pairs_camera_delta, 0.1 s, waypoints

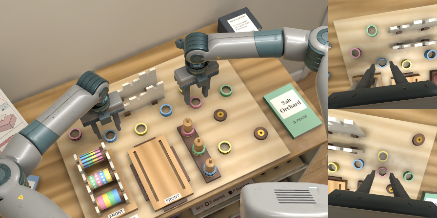R 106 -41 1417, 5 50 87, 91 -39 17, 54. L -177 68 1368, 5 49 87, 90 -39 17, 54. Base. Camera 1279, -5 -49 -87

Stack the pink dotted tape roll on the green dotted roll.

R: position x=+1 y=+10 z=+17 rotation rx=+0.1 ry=-0.3 rz=+0.2 | L: position x=+0 y=+1 z=+0 rotation rx=-0.4 ry=+0.1 rz=+0.1 | base forward=+0 left=+0 turn_left=+0.0
